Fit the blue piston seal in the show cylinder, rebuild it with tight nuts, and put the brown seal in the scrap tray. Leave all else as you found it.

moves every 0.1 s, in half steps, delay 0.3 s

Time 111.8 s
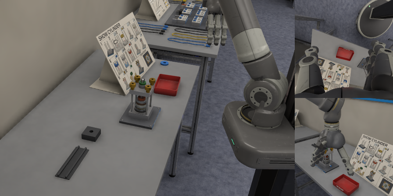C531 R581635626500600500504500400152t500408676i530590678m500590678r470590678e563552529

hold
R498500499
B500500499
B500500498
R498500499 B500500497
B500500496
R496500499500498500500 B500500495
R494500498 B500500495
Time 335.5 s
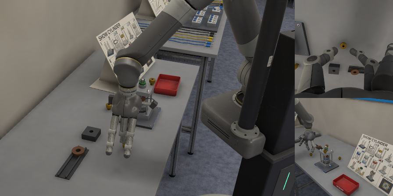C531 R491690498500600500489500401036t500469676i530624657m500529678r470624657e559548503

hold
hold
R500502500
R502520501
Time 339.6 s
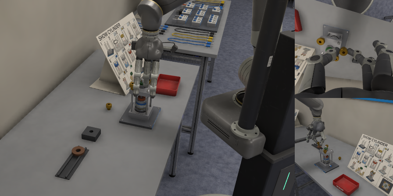C531 R509656544500600499490499400019t500477676i530594676m500519678r470596676e591536520

hold
hold
R500504500
R501508498
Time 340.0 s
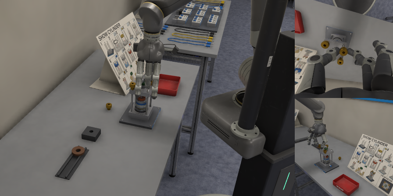C531 R509657544500600500490500401019t500477676i530594676m500519678r470596676e590537520

R501512498
R500514500
R500512500
R500510500
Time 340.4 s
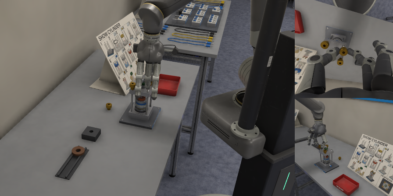C531 R509659544500600500490500401019t500477676i530594676m500519678r470596676e589537520

R502506501
R502504501500506500500
R500502500500540500500
R500500500500576500500
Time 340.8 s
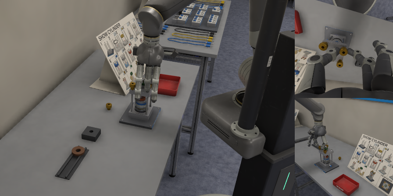C531 R509661544500600500490500401019t500477676i530594676m500519678r470596676e588537520

R502500501500592500500
R502500501500596500500
R502500501500596500500
R503500499500594500500
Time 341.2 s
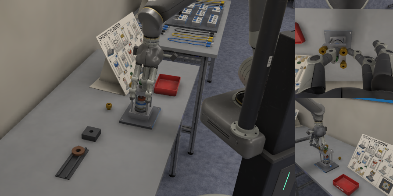C531 R509662544500600500453500412019t500477676i530594676m500519678r470596676e587537520

R503500499500594500500
R503500499500596500500
R503500499500596500500e496500492
R503500499500594500500
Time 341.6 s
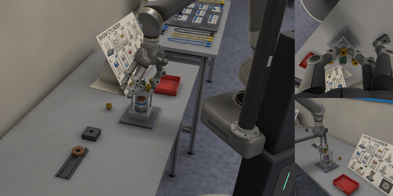C531 R509662544500600500406500466019t500477676i530594676m500519678r470596676e587537520

R503500499500572500500t500505498m500492497
R503500499498534499500t500499500m500499500
Rt500498500m500501500
R500500500500500500500t500497500m500502500
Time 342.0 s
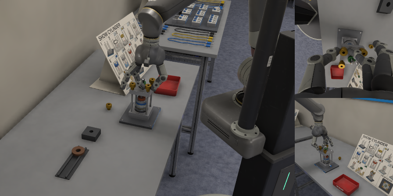C531 R509662545500600501408500540019t500477676i530594676m500520678r470596676e587537519

Rt500496500m500503500
Rt500496500
Rt500498500m500502500
Ri500514493m500502500r500513493
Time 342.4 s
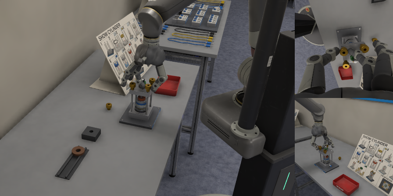C531 R509662545500600500410500543026t500474676i530594676m500523678r470596676e587537519

Ri500520489r500517490
Ri500522487r500516490
Ri500516489r500515489
Ri500511491r500513490
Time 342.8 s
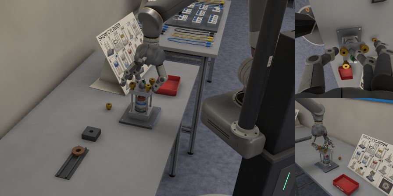C531 R509662545500600500410500543030t500472676i530609669m500525679r470608669e587537519

Rr500510492
Ri500504496
hold
R500500500500478500500
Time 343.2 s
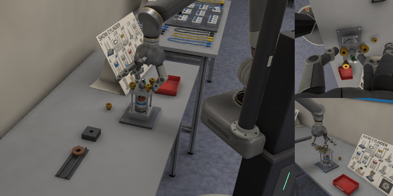C531 R509662545500600500410500543030t500472676i530622659m500525679r470622659e587537519

R500500500500438500500r500501499
R500500500500412500500
R501500498500404500500
R501502503500406500500
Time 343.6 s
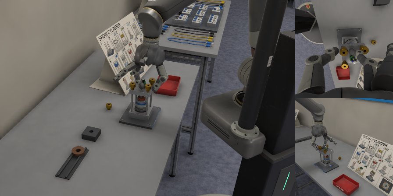C531 R509662545500600500403500522030t500472676i530624657m500525679r470624657e587537519

R492502516500432500500
R484500528500462500500
R475500517500482500500
R474500495
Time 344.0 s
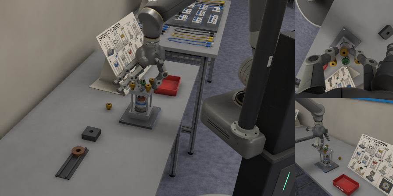C531 R508662547500600500411500455030t500472676i530624657m500525679r470624657e586537520

R488500479
R505500472
R518500462
R517500451
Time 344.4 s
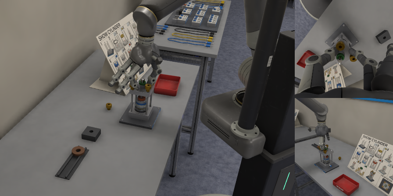C531 R504662546500600501413500451032t500470676i530624657m500525679r470624657e582538520

R499500449t500507499
R488500462t500509498
R533500507t500510498
R587500549t500509498
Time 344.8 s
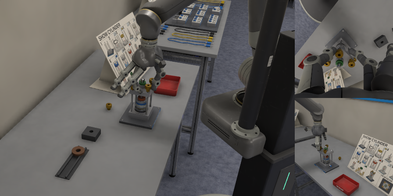C531 R507662537500600500413500451035t500467677i530624657m500525679r470624657e586537519

R566498547t500503499
R503498520t500499500
R467502516t500497500m500500499
R464500530t500497501
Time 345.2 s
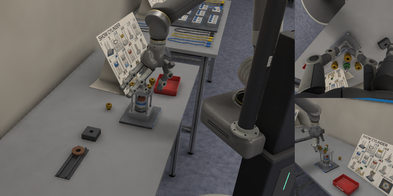C531 R518662544499600500413499451028t500475675i530624657m500526679r470625657e596536521

R468498544m500504501
R472502539m500494499
R465500509m500491498e462508489
R455500482m500494499
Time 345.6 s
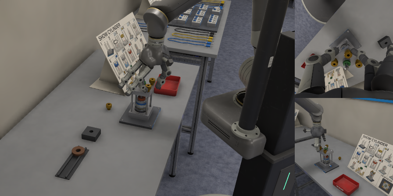C531 R512662547500600500413500450038t500472676i530624657m500534679r470625657e589537521

R470500470m500498500
R499500472
R517500464m500501500
R515500450t500504499
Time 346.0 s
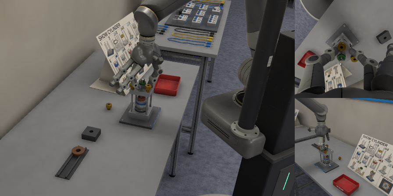C531 R504662546500600501413500451032t500470677i530624657m500525678r470625657e582538519

R497500448t500507498
R488500462t500510497
R533500507t500510497
R588500552t500508498
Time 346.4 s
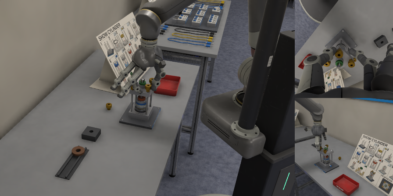C531 R507662538500600500413500451037t500466677i530624657m500526678r470625657e586537518

R566498548t500502500
R503498520t500498501
R468502514t500497501
R466500530t500497501
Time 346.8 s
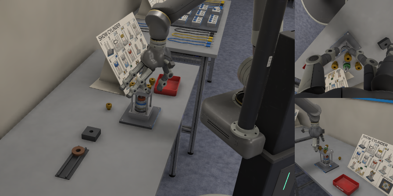C531 R518662544499600500413499451028t500475675i530624657m500526678r470625657e596536521

R467498546m500505502
R465500545m500497500
R464502511m500491498
R456500480m500495499
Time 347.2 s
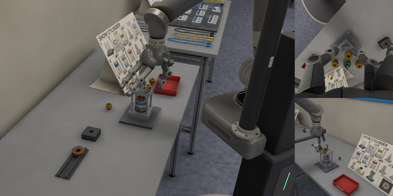C531 R511662549500600500413500450037t500473676i530624657m500533680r470625657e589537520

R470500470
R497500471m500499500
R517498464
R517500451t500504499
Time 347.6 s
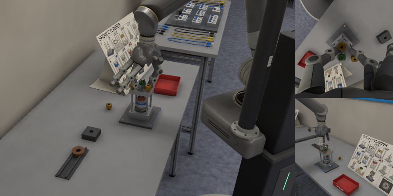C531 R504662546500600500413501451032t500471676i530624657m500526678r470625657e582538519

R497500448t500507498
R483500458t500510498
R483500477t500510498
Rt500509498
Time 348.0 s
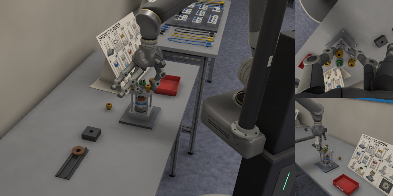C531 R507662538500600500413500451037t500466677i530624657m500525678r470625657e586537518

Rt500502500
Rt500498500
R507500505
R551500530
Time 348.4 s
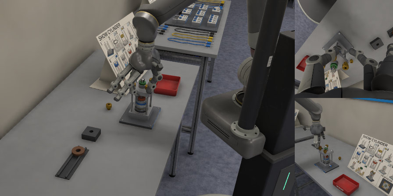C531 R505662535500600500413500451027t500475675i530624657m500525678r470625657e585538518

R595500556
R566498548
R502498520
R467502516
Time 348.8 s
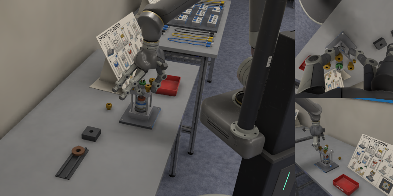C531 R518662543499600500413499451030t500473675i530624657m500525678r470625657e594536520

R466500530
R470498543m500501500
R472502537
R465500509m500490497
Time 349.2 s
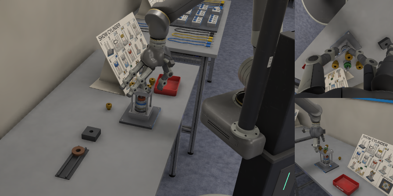C531 R513662545500600500413500450037t500473675i530624657m500533680r470625657e591536520

R455500482m500494499
R472500471m500498500
R498500470
R515498463t500501500m500501500
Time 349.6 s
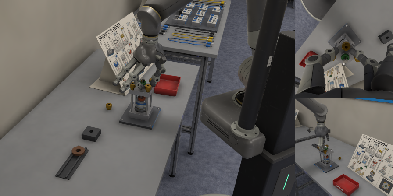C531 R506662548500600500413500451030t500473675i530624657m500525677r470625657e583538520

R515500450m500501500
R497500448t500507499
R488500462t500510498
R533500507t500510498
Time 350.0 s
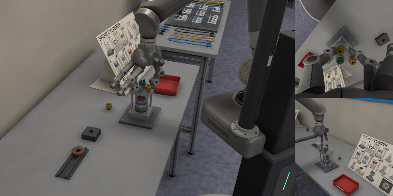C531 R507662541500600500413500451037t500465677i530624657m500525678r470625657e586537519

R588500552t500508498
R566498548t500502499
R502498520t500498500
R466502513t500497501
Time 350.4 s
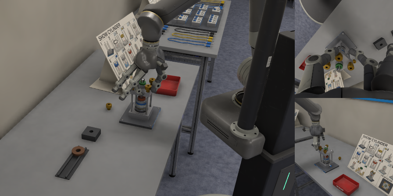C531 R515662542500600500413500451028t500474675i530624657m500526678r470625657e594536520

R466500530
R470498544
R472502539e462506493
R465500509m500490498e462508487
